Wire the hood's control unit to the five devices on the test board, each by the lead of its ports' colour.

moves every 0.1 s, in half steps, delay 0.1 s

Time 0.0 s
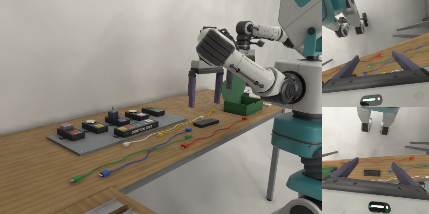C515 R589561581500600500419500441128e657503612 L542570525500600500419500441128e535511450

hold
B500500503
B500500511
B500500523
R499500498 L499500498 B500500534
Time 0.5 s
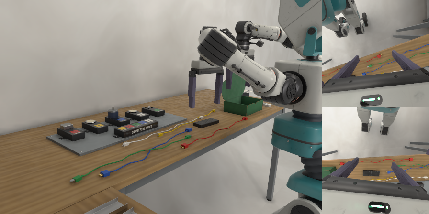C515 R588561579500600500420500439128e656503612 L541570522500600500420500439128e535511449

B500500544
B500500553
B500500561
R499500498 L501500497 B500500567
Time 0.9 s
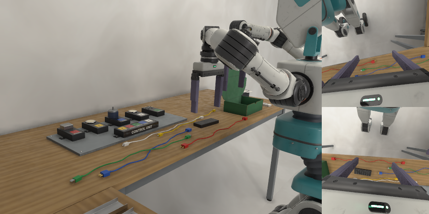C515 R578561569500600500430500428128e643503612 L541570506500600500430500428128e545511434

B500500571
B500500574
B500500576
B500500576
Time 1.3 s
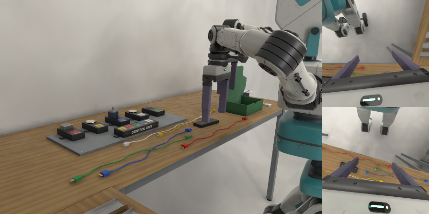C515 R566561549500600500451500413128e615503605 L546570478500600500451500413128e570511407

B500500573
B500500569
B500500564
B500500557
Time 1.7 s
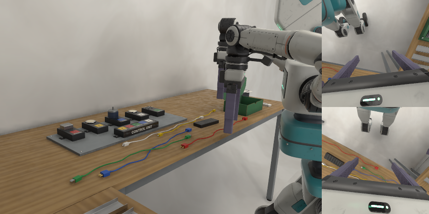C515 R560561532500600500468500405128e600503598 L554570458500600500468500405128e589511395

B500500548
L498500501 B500500539
R499500503 B500500529
B500500518
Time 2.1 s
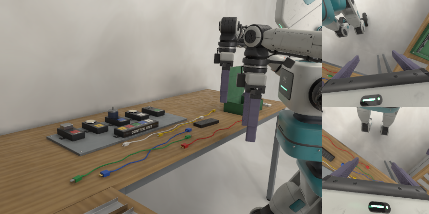C515 R558561519500600500482500402128e587503589 L562570445500600500482500402128e607511387

L499500503
R501500502 B508500497
B521500490
B535500484
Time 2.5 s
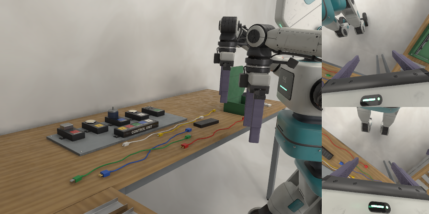C515 R555561519499600500483500401128e581503588 L559570445499600500483500401128e606511387

B546499479
L498500501 B554499476
B558498475
L498500501 B558498474
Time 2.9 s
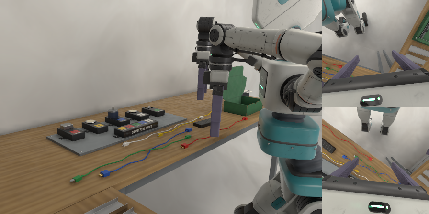C515 R536561529500600500477500403128e570503595 L536570455500600500477500403128e583511393

B554499476
B547499479
B536499484
B522500490
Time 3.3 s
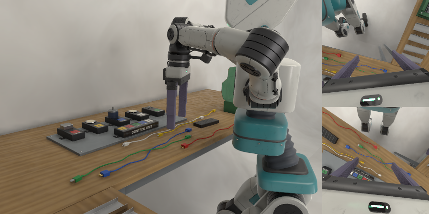C515 R514561541500600500470500405128e552503606 L509570468500600500470500405128e551510403

B508500496
hold
hold
L500500500
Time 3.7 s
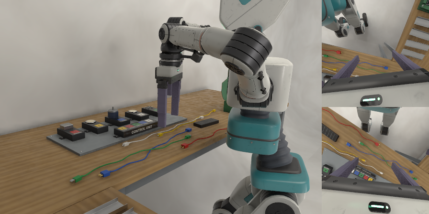C515 R511561543500600500469500405128e548503609 L505570470500600500469500405128e543510406

hold
hold
hold
R500502504503506501460 L498506486499498503460
R500506509505514502460 L495512469500494504460
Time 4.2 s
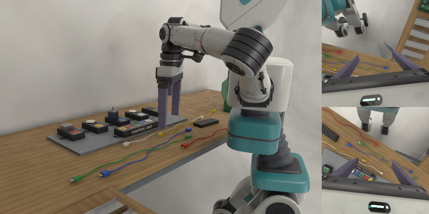C515 R511561544500600500468500405128e548503608 L505570470500600500469500405128e544512405

R500512513511524504460 L488522446499488507460
R500514520516530506460 L483528431495486509500
R500510515513522505460 L486522447496490506460
R500506509505512502460 L494512472497494504460
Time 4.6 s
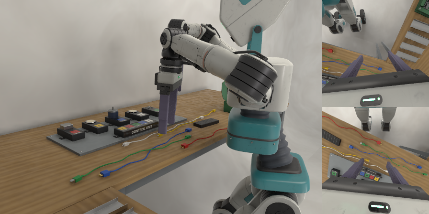C515 R511564547498600508453506412080e549501607 L503574459495600499476498403088e545527399

R501504506503508501470 L497506484497496504461
R500504504503508501500 L495506485497496504500
R502504504504506500500 L494506483497496504500
R502502504504506500500 L495506485498496501500
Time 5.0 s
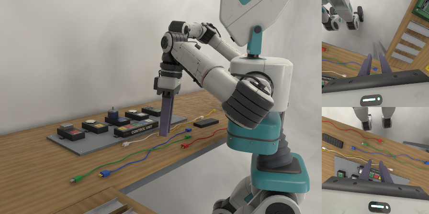C515 R511565548497599512446509417029e549500606 L501576454492600498481496402029e544540397

R500502504503508501500 L494506487499496503500
R500504504503508501500e499500498 L493506485499496503500e500524500
R500504504503506501500 L495508485499496503500e505516497
R502504504503506501500 L494508483499496503500e509512496
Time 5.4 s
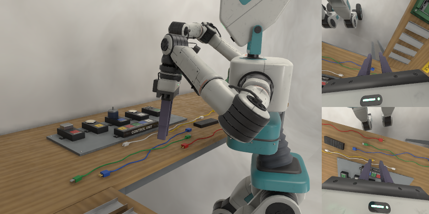C515 R512566549497599515441511420029e549500605 L500578451490599497483495401029e544546397

R502504504504508500500 L494506483499496503500e511506495
R501504506504508500500 L494506483497496504500e511504495
R500502504504508503500 L495506485497496504500e511506495
R500502504504506503500 L495506485499496503500e511510495
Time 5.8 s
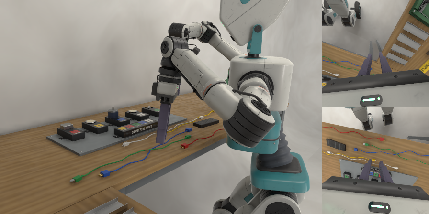C515 R512566550498598518437512423029e549499604 L499579447488599496486494401029e546547396

R503510512510518502500 L479514464497486508500e516518497
R508518523518538505500 L452526434493470519500e528536494
R512524530523550507500e505484467 L428528430491460528500e522526496
R514526531525554506500 L412520448490454531500
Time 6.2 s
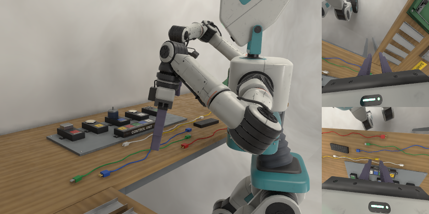C515 R513569554499596528422517440029e550497599 L491583437479597490504490401029e551553395

R516528530526554508500 L399512478490452531500
R519534526526552508500 L392506506488452532500
R523542525525552506500 L393508530488454532500
R525550521523552507500 L395512549490458531500
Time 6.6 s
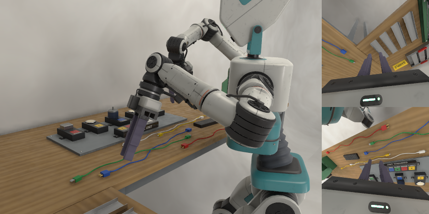C515 R516575560507590543405520475029e549497593 L472586433467591474537487408029e544545397

R526558519524552509500e482518462 L399524562493462528500e395398582
R529566515526552508500e479526459 L406536568494466525500e393402607
R530572512525552506500e475538461 L414548566493470523500e400424626
R528576509524552509500e468556478 L420560566494472520500e408464633
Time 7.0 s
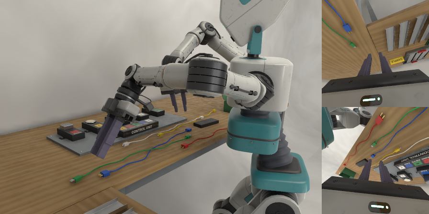C515 R522588564523581554403515519029e544501585 L450591445460580456565491425029e521523415

R527574505521548508500e462574498 L431562561495476518500
R523566502518540505500e465574505 L442560551496480515500
R519548502515530504500e477556502 L459546539499486512500
R512532501510520502500e487536501 L474530525500492509500e478504561
